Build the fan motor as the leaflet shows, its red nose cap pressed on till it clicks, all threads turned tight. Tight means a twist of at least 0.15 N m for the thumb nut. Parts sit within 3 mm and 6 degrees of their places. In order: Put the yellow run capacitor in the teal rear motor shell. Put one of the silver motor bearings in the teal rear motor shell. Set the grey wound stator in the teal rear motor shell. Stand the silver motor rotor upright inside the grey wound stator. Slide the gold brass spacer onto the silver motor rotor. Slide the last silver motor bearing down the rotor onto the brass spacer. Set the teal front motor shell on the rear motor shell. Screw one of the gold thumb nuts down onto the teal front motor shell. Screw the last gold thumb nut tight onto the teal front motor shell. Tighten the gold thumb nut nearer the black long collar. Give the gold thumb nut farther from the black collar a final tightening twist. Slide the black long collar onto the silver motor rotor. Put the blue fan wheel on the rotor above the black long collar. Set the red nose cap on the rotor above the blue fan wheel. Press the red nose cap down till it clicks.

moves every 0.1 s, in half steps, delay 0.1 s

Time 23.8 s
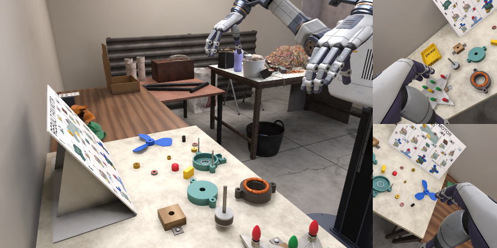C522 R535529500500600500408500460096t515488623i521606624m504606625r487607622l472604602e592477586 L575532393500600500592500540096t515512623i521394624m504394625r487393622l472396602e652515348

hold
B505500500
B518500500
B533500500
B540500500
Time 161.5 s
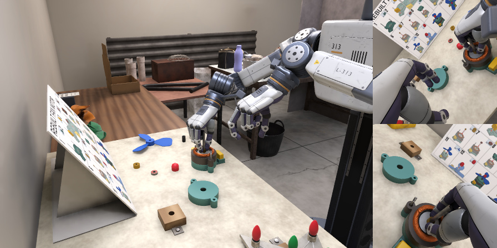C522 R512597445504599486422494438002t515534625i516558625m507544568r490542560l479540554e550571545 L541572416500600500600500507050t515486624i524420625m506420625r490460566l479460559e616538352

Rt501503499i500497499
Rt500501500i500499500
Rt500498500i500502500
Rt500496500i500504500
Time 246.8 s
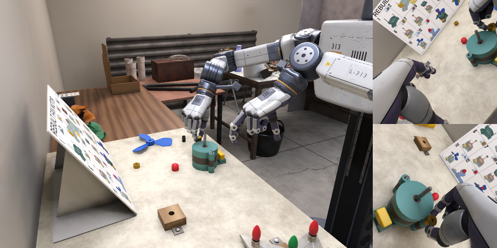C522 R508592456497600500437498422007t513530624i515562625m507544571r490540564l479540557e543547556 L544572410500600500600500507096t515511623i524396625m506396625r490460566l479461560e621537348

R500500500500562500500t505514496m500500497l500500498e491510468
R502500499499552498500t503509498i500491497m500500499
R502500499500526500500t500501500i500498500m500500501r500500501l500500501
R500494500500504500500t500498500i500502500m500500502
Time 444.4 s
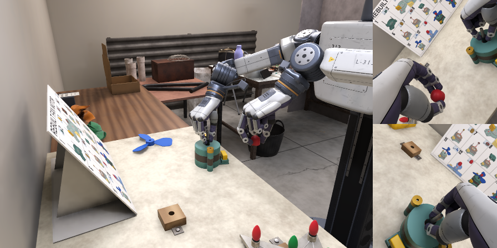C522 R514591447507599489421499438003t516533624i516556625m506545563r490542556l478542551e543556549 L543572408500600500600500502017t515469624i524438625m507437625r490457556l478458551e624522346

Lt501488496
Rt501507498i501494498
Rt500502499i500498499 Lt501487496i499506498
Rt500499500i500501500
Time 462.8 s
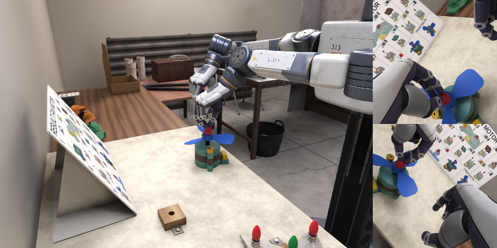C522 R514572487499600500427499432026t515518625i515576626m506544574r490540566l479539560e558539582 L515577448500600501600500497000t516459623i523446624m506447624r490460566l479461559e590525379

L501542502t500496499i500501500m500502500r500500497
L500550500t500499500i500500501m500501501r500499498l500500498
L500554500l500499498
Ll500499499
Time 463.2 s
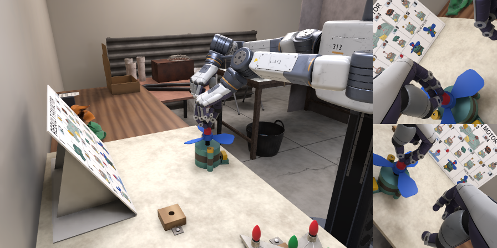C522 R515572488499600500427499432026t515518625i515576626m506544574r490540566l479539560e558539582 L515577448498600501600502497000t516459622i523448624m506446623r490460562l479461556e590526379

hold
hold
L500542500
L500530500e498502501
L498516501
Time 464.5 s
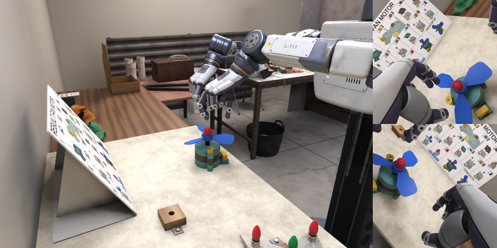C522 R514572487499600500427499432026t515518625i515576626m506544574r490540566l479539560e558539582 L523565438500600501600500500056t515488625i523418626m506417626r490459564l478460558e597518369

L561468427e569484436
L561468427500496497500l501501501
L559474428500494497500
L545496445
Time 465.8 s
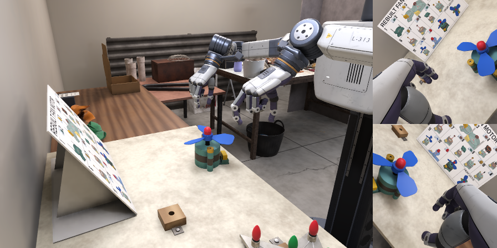C522 R514572487499600500427499432026t515518625i515576626m506544574r490540566l479539560e558539582 L543559413500600501600500505070t515496624i524411625m506411625r490459566l479461560e620517349

hold
hold
hold
hold
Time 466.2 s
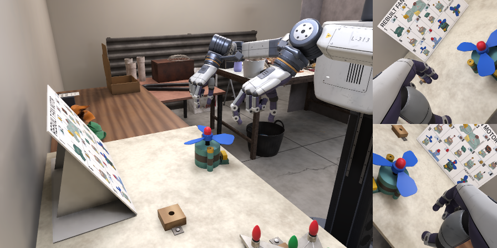C522 R514572487499600500427499432026t515518625i515576626m506544574r490540566l479539560e558539582 L543559414500600501600500505070t515496624i524411625m506411625r490459566l479461560e620517349

hold
hold
hold
hold
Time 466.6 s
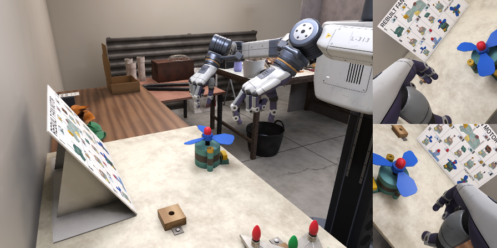C522 R514572487499600500427499432026t515518625i515576626m506544574r490540566l479539560e558539582 L543559414500600501600500505070t515496624i524411625m506411625r490459566l479461560e620517349

done
